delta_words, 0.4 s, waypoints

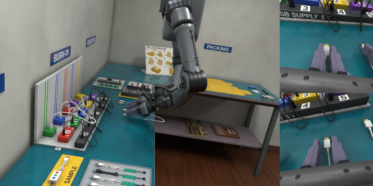R 14 582 1547, -87 50 4, 5 0 100, 27. L 18 568 1411, -84 50 22, 25 0 97, 15. Base. Camera 605, 4 30 95, 99 -14 0

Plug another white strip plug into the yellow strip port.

R left 8 down 14 tipaway 0 close 27 L right 0 close 15 B500500500
